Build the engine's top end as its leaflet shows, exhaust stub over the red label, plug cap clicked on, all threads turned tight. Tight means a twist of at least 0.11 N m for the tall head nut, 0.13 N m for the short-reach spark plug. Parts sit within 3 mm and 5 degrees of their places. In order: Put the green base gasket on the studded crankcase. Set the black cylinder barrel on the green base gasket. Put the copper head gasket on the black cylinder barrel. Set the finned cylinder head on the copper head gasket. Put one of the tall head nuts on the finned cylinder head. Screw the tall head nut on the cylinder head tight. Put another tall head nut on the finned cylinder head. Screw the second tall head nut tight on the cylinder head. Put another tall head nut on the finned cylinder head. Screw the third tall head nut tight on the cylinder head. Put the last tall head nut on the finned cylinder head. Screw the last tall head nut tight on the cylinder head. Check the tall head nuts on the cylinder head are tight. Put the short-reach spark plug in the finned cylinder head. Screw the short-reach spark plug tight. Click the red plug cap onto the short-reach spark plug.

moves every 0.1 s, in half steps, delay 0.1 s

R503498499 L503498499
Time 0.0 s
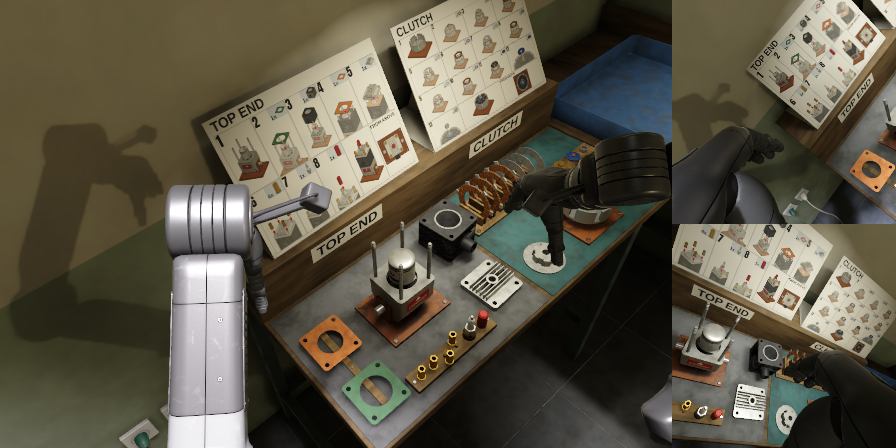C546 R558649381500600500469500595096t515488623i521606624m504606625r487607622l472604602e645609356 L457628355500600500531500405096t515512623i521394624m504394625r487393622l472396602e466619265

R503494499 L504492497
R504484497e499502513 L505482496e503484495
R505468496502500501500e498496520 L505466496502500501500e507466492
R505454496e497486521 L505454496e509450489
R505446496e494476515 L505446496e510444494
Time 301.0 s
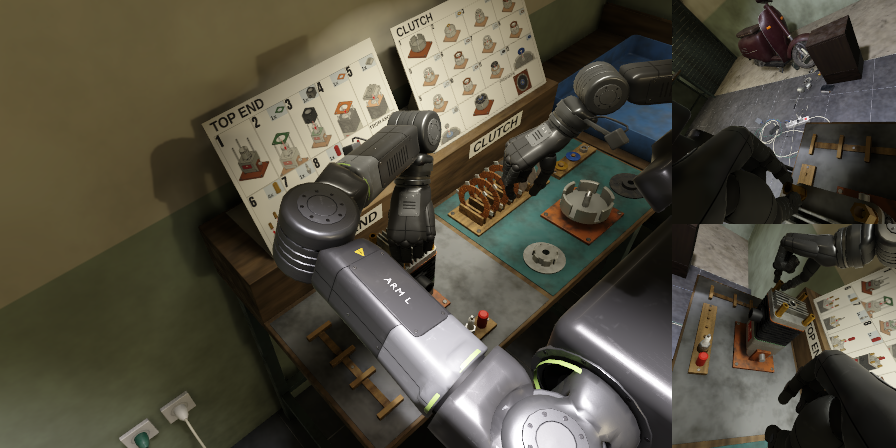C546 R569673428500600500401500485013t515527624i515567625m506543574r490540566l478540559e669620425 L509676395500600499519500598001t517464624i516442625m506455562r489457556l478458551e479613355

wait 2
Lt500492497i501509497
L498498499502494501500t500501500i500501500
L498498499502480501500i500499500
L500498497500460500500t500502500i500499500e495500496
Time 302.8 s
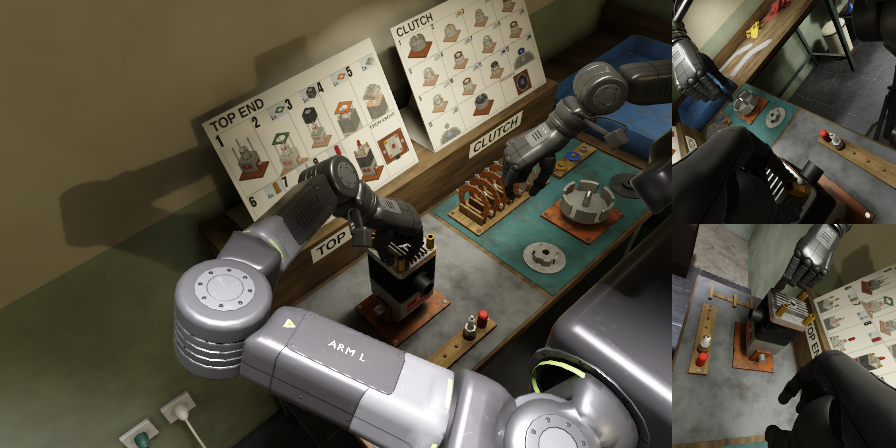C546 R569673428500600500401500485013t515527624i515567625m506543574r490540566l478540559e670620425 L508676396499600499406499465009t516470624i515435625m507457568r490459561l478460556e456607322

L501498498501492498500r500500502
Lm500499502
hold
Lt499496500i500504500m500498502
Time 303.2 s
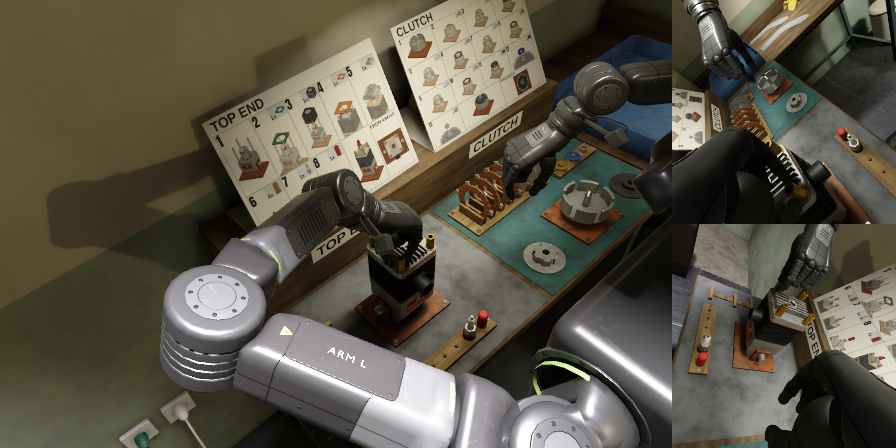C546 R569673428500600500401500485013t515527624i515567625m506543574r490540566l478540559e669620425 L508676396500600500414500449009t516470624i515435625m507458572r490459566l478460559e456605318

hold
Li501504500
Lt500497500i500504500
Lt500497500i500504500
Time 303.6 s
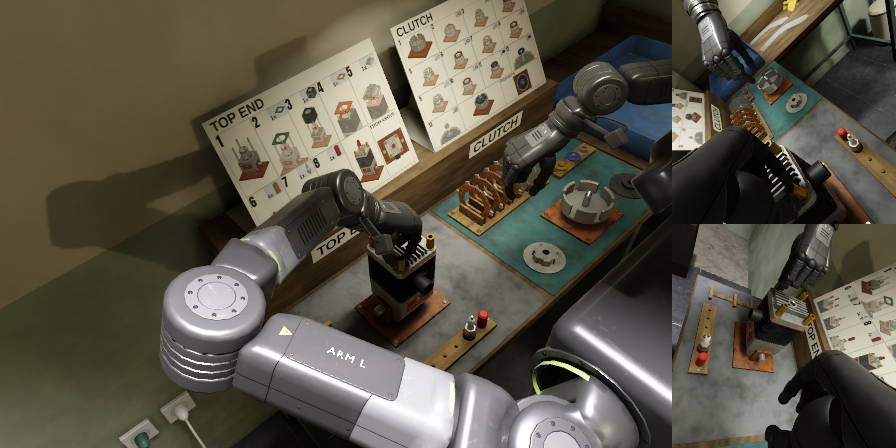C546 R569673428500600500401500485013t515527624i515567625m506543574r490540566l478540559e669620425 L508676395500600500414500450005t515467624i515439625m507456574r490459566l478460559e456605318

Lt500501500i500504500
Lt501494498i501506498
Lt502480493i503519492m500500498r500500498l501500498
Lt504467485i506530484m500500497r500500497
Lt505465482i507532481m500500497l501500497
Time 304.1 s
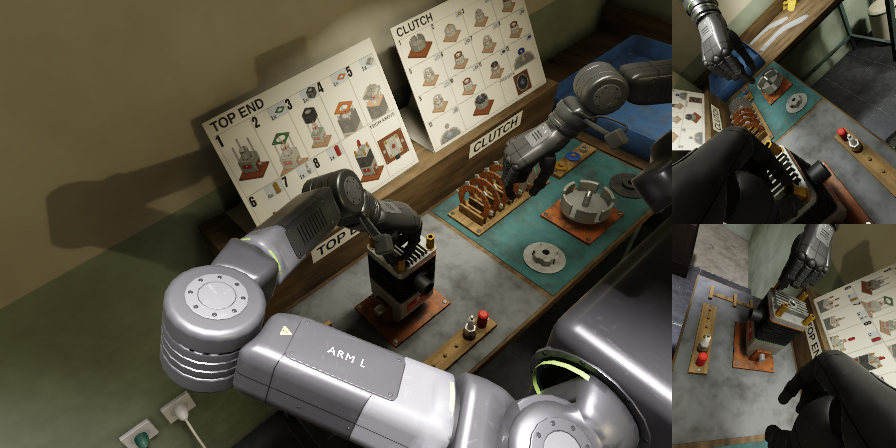C546 R569673428500600500401500485013t515527624i515567625m506543574r490540566l478540559e669620425 L508676396500600500414500450001t515466624i516443625m507456574r490459565l478460559e456605318

L500498497502504501500t505465482i507533481m500500497r500500497
L500498497502512501500m500500497r500500497l501500498e502502507
L501498496500526500500m500500497l501500498
L501498496500540500500m500500497r500500497l500500498
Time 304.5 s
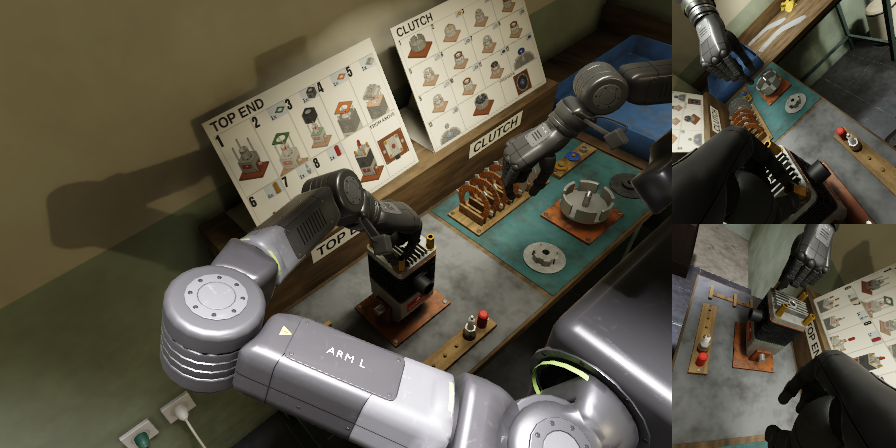C546 R569673428500600500401500485013t515527624i515567625m506543574r490540566l478540559e669620425 L508676396500600500412500452000t516464624i516443625m507456570r490459562l479460556e456605319

L501498496500550500500
L501498493500552500500t504466482m500500497r500499497l500500498e509524537
L501498493500554500500
L500498490500554500500t502466483m500500497r500499498l500499498
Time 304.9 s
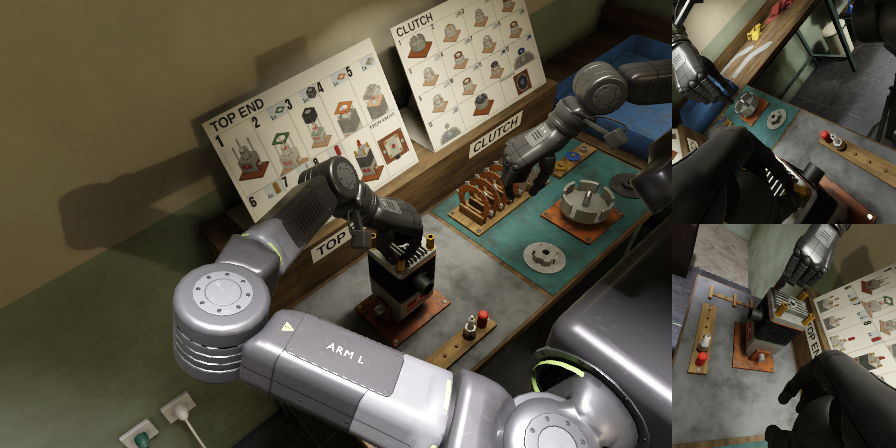C546 R569673428500600500401500485013t515527624i515567625m506543574r490540566l478540559e669620425 L508676396500600500402500479000t517464624i516443625m507456566r490459559l479460554e457610324

L500498490500550500500e516512538
L500498490499542502500
L499498489499534502500t501466483m500499499r500499499l500499499
L499498489499526502500
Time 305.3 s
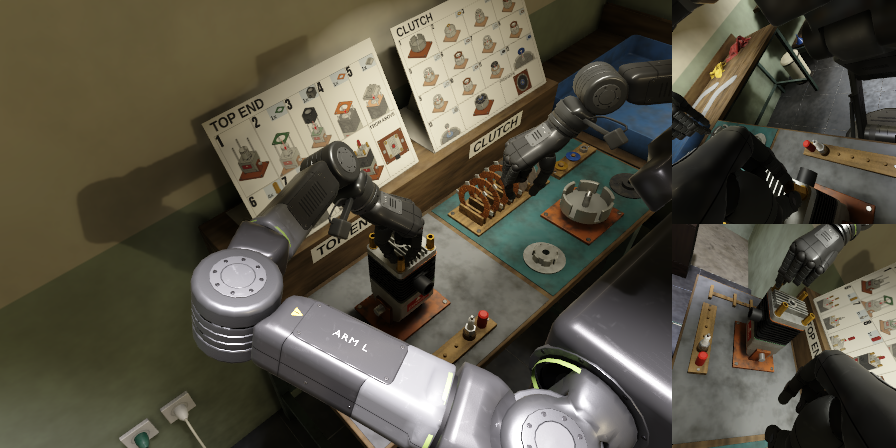C546 R569673428500600500401500485013t515527624i515567625m506543574r490540566l478540559e670620425 L509676396500600501401500511000t518464624i516442625m507456564r490459557l478459552e459613330

L499498489498518499500
hold
hold
L499498489499500502500
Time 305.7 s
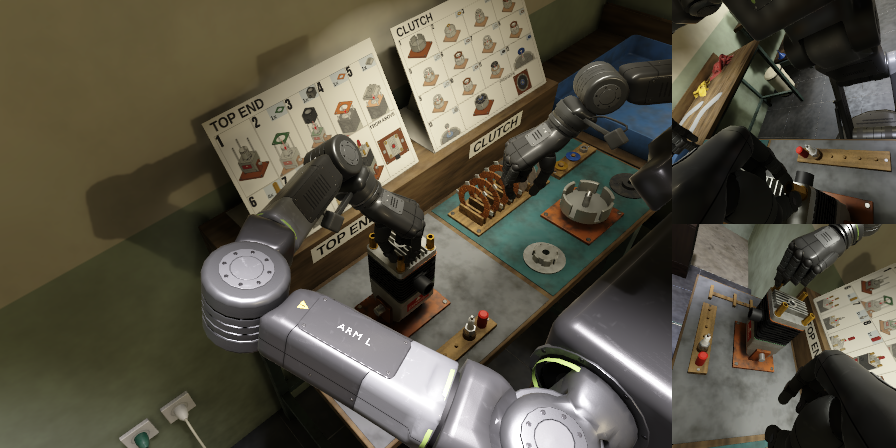C546 R569673428500600500401500485013t515527624i515567625m506543574r490540566l478540559e669620425 L509676396501600500403501523000t518464624i516443625m507455563r490458556l478459551e460614333

hold
R498496496 L497498490t499474489i505527487r500499500
R487496495 L499498494t500491497i502510497
R471492492500502500500 L500498497t500501500i500499500r500501500
R440490489500506500500 Lt500501500i500499500r500501500
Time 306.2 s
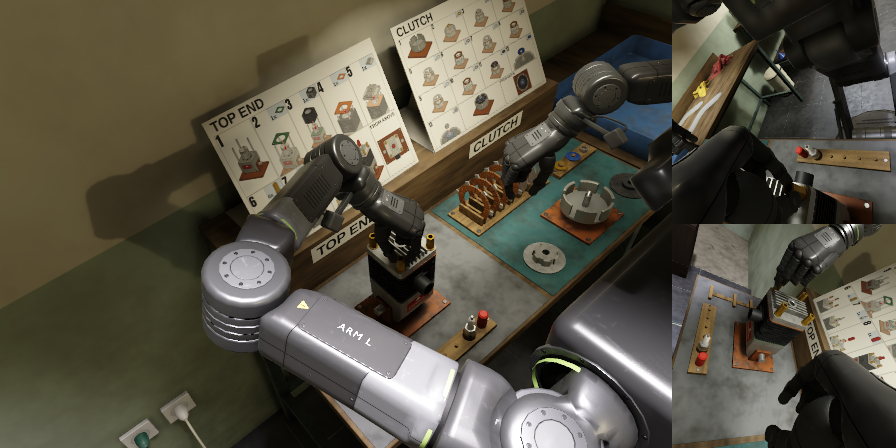C546 R569673428500600500401500485013t515527624i515567625m506543574r490540566l478540559e669620425 L509676395500600500403500523001t518465624i516442625m507455563r490457556l478459551e460614333

R416486487500510500500 L498496499t500501500i500498500
R396484484500514500500 L498488499t500501499i500498499
R386482484500518500500e384444544 L497476498500498500500t500505499i500495499m500500502r500500501l500501501
R384480483500520500500e379444535 L490456484500486500500t498506500i499493500m500499504r500502503l501502503
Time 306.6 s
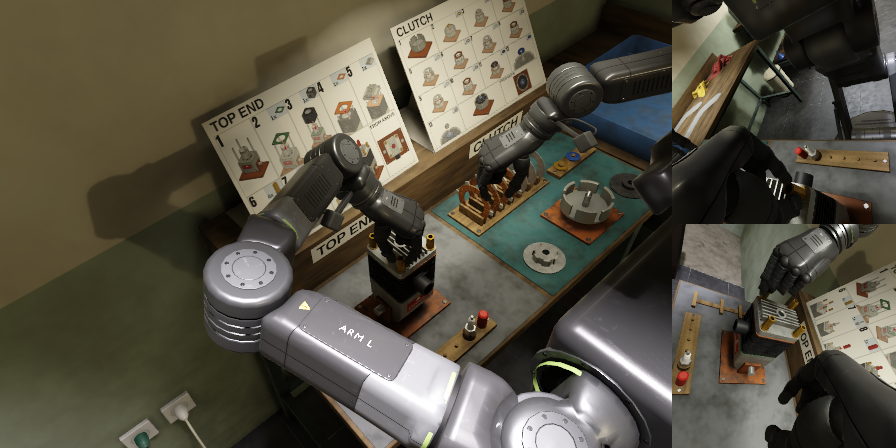C546 R555671426500600500400500491013t515527624i515567625m506543574r490540566l478540559e655613433 L509675395500600500403500523005t518467624i516439625m507455563r490458556l478459551e461614334

R384478483502520501500e376448525 L477442467502470501500i499495501m499501505r500501506l501502505e477460439
R385480481502520501500e376456515 L455454437502444501500t498502501i499498501m499502507e459462387
R384480480502520501500e375462507 L437476412500422500500i500501500r500500503e451474342
R384484480502518501500e376472499 L423498397500404500500m500500505r500500502l500500502e457492311
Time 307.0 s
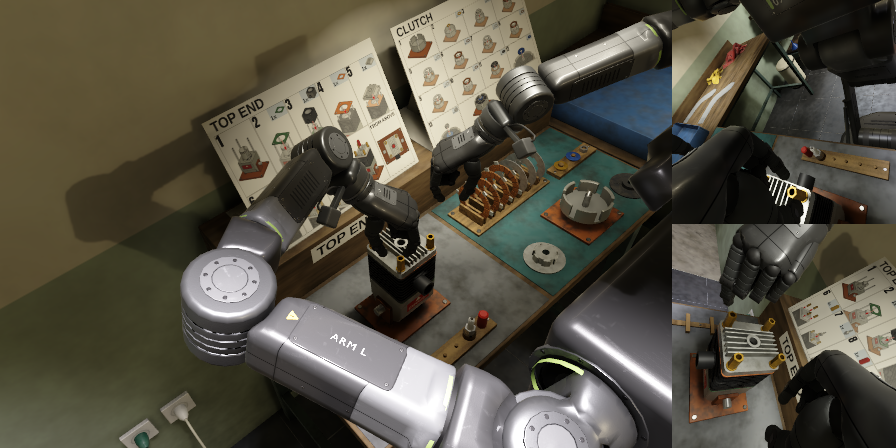C546 R533668424501600500400501504013t515527624i515567625m506543574r490540566l478540559e632603438 L505666391499600500400499506014t516473624i515432626m506456569r490459561l479461556e457607323

R390492482502516501500e384482493 L420504394500396500500m500500502r500500502e474498299
R426522488500512500500e416502497 L422506396500394500500m500500502l500500502e497510299
R464550494e450516502 L425506398500394500500r500500502
R494554501 L432508406500406500500l500500502e526558324
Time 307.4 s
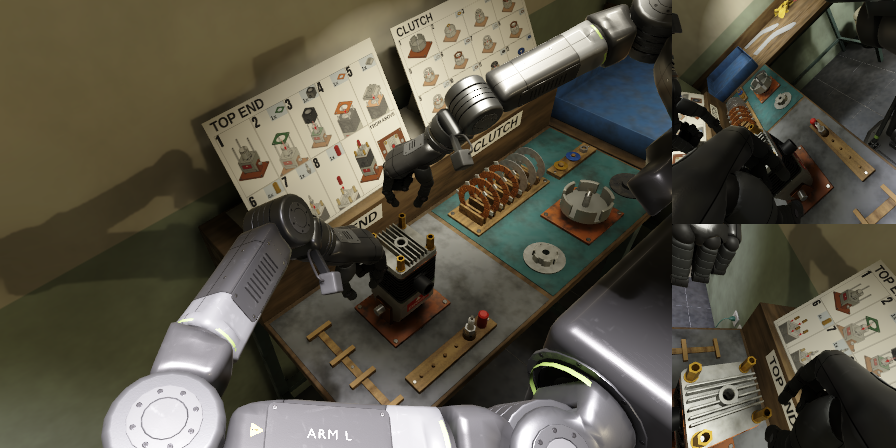C546 R512667420501600500401501514013t515527624i515567625m506543574r490540566l478540559e610599438 L489667371500600500417500444013t515473624i515434625m506457573r490459564l478461558e451607286

R503538502500500503500 L443514417500422500500r500500502
R506518502 L460524444498446499500
L479528471498468499500
L495522493499486502500
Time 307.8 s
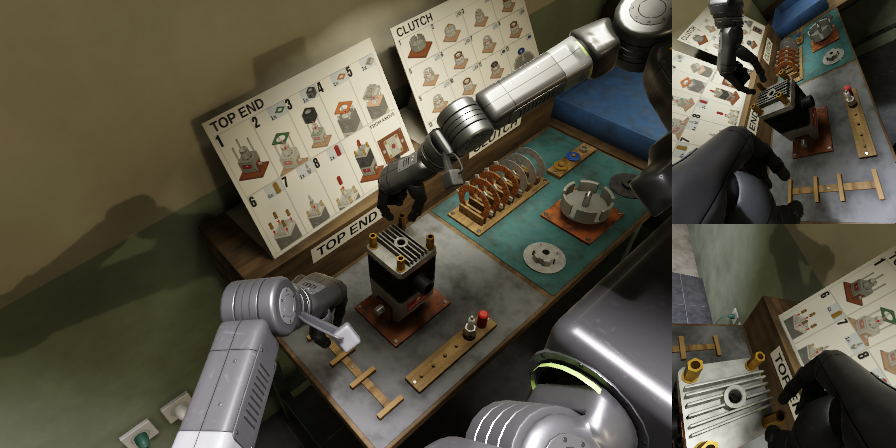C546 R511676420500600500401501515013t515527624i515567625m506543574r490540566l478540559e607603439 L478670355500600501457501410013t515473624i515434625m506457574r490459566l478461559e457618258

L500510500499496502500
hold
hold
hold
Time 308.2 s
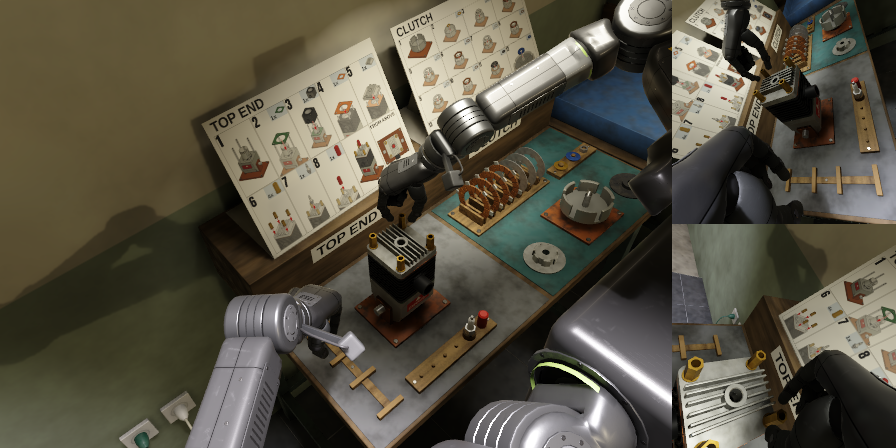C546 R511676420500600500401500515013t515527624i515567625m506543574r490540566l478540559e607603439 L477673354500600500463500407013t515473624i515434625m506457574r490459566l478461560e457620256

hold
hold
R506496502 L504496501
L506496502
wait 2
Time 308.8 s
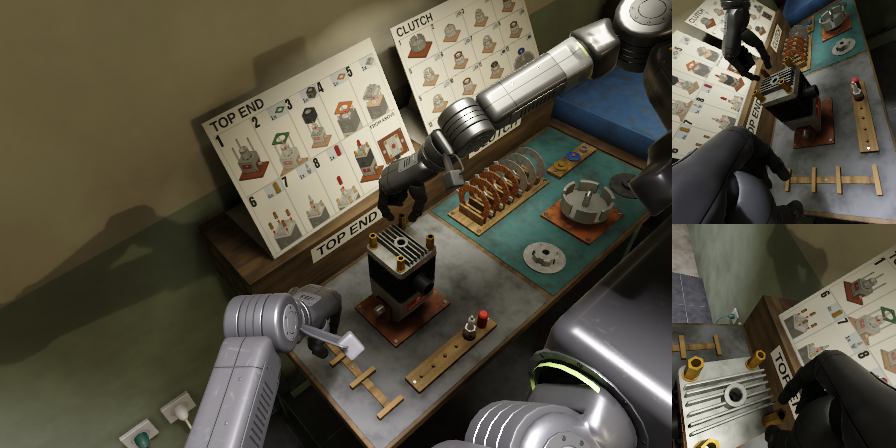C546 R511676421500600500401500515013t515527624i515567625m506543574r490540566l478540559e608603439 L477673354500600500462500407013t515473624i515434625m506457574r490459566l478461560e457620256

hold
Rt500502500i500498500
Rt500504500i500495500
Rt500504500
Rt500504500i501495500
Rt500504500i501495500
